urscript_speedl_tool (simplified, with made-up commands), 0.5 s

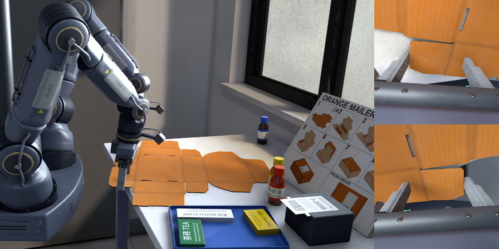R -157 506 1162, -11 99 8, -3 7 -100, 91. L -175 506 1437, -11 99 -9, 14 -7 -99, 91. Base. Camera 1328, 1 28 96, 100 -5 0

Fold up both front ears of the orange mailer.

right: speedl(in_tool([-0.012, -0.042, -0.081, 0.43, -0.38, -0.08]), a=5)
right: rq_move(63)
left: speedl(in_tool([-0.013, 0.043, -0.078, -0.43, -0.39, 0.10]), a=5)
left: rq_move(63)
set_base([0.000, 0.000, 0.000])
